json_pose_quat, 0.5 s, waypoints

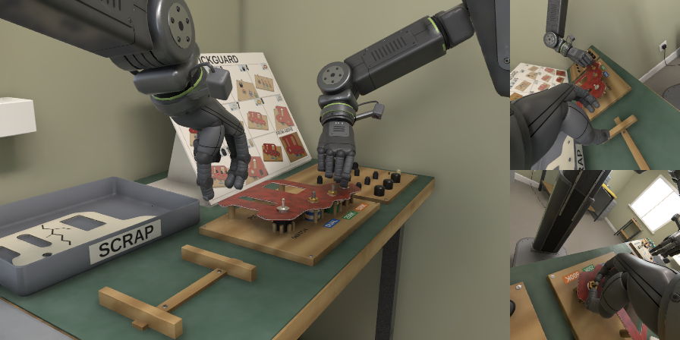R 464 -122 29, -4 5 -100, -72 69 6, 3, tips 14 28 89, 15 51 90, 6 36 59, -8 34 53, -17 33 48. L 384 179 108, 0 0 -100, -38 92 0, 40, tips 13 -13 104, 20 -66 105, 6 -65 105, -8 -34 56, -18 -33 50. Base. Camera -68 461 273, 78 -57 -26, -59 -81 1
{"right": {"position": [0.464, -0.122, 0.029], "rotation": [0.011, 0.391, -0.920, -0.030], "gripper": 0.003, "thumb": [0.014, 0.028, 0.089], "index": [0.015, 0.051, 0.090], "middle": [0.006, 0.036, 0.059], "ring": [-0.008, 0.034, 0.053], "little": [-0.017, 0.033, 0.048]}, "left": {"position": [0.384, 0.179, 0.108], "rotation": [0.002, 0.194, -0.981, 0.000], "gripper": 0.040, "thumb": [0.013, -0.013, 0.104], "index": [0.020, -0.066, 0.105], "middle": [0.006, -0.065, 0.105], "ring": [-0.008, -0.034, 0.056], "little": [-0.018, -0.033, 0.050]}, "base": [0.000, 0.000, 0.000]}

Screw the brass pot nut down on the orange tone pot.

{"right": {"position": [0.465, -0.125, 0.029], "rotation": [-0.005, -0.055, -0.998, -0.036], "gripper": 0.001, "index": [0.015, 0.050, 0.089], "middle": [0.006, 0.036, 0.057], "ring": [-0.008, 0.034, 0.052], "little": [-0.017, 0.033, 0.046]}, "left": {"position": [0.383, 0.178, 0.108], "gripper": 0.039, "index": [0.020, -0.065, 0.105], "middle": [0.005, -0.066, 0.105], "ring": [-0.009, -0.034, 0.056], "little": [-0.017, -0.033, 0.050]}}
